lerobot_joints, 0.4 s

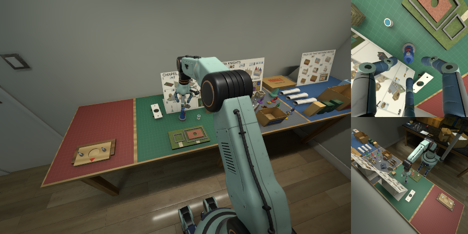R joints 2 38 59 0 73 -100, 608 -26 156, -1 0 -100, -13 99 0, 59, tips 0 -38 147, 32 19 146, -32 19 146. Torso joints 230. Base. Camera 51 188 656, 66 -19 -73, -28 -96 0
{"j1.pos": 2.4, "j2.pos": 38.3, "j3.pos": 59.2, "j4.pos": 0.3, "j5.pos": 73.2, "j6.pos": -99.8, "grip.pos": 41, "thumb_x.pos": 0.0, "thumb_y.pos": -37.9, "thumb_z.pos": 146.7, "index_x.pos": 32.3, "index_y.pos": 18.7, "index_z.pos": 146.3, "middle_x.pos": -32.3, "middle_y.pos": 18.7, "middle_z.pos": 146.3, "t1.pos": 230.4, "forward.pos": 0.0, "left.pos": 0.0, "turn_left.pos": 0.0}

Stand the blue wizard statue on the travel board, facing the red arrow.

{"j1.pos": 2.6, "j2.pos": 40.3, "j3.pos": 62.5, "j4.pos": 0.3, "j5.pos": 67.8, "j6.pos": -104.4, "grip.pos": 33, "thumb_x.pos": 0.0, "thumb_y.pos": -31.3, "thumb_z.pos": 145.6, "index_x.pos": 26.8, "index_y.pos": 15.4, "index_z.pos": 145.2, "middle_x.pos": -26.8, "middle_y.pos": 15.3, "middle_z.pos": 145.3, "t1.pos": 230.3, "forward.pos": 0.0, "left.pos": 0.0, "turn_left.pos": 0.0}
